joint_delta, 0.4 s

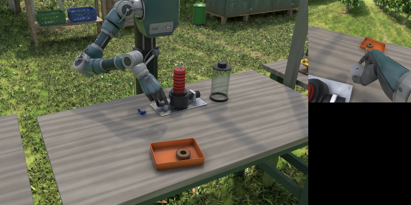R joints 13 45 -19 120 -135 65 -132, 501 -136 109, 2 47 -88, 100 -4 1, 28, tips 16 15 124, 15 72 125, 7 44 65, -10 41 58, -21 41 53. Torso joints 673. Base. Camera 1605 -613 738, -82 32 -47, 37 93 -1

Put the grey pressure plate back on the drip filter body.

R621492464568621609466485t501517497i502485496m500501497r499501498l500501499 T501 B500500500
